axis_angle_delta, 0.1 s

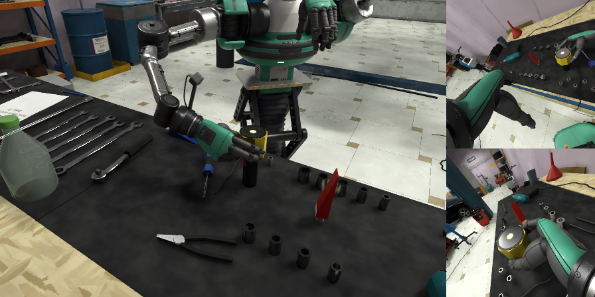R 525 -274 123, -20 84 -50, 97 23 -1, 67, tips 16 6 124, 23 88 125, 6 88 125, -10 43 56, -22 42 51. L 358 -70 332, 0 0 -100, -100 0 0, 96, tips 15 12 123, 21 -106 124, 4 -106 125, -13 -107 122, -28 -104 102. Camera 1126 -479 508, -83 19 -53, 22 98 1

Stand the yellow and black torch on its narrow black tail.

right position: 0.1 -0.1 0.1; gripper: 8.2; thumb: -0.1 -1.0 0.0; index: 0.0 0.9 0.0; middle: 0.0 1.0 0.0; ring: 0.0 -0.1 0.4; little: 0.0 -0.1 0.3
left position: 0.0 0.0 0.0
